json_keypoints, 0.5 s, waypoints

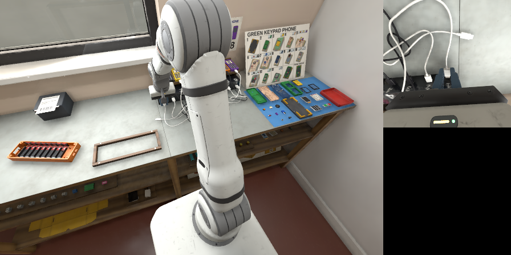R 607 11 39, 27 -3 -96, 11 99 0, 15. Base. Camera -6 120 572, 59 -25 -77, -39 -92 0
{"arm": {"points": [575.4, 15.0, 155.1, 605.3, -5.8, 39.4, 609.1, 28.8, 39.4]}, "base": [0.0, 0.0, 0.000]}

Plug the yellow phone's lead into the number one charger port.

{"arm": {"points": [597.7, 13.6, 155.3, 628.4, 0.2, 39.6, 630.6, 20.1, 39.6]}, "base": [0.1, 0.0, 0.000]}
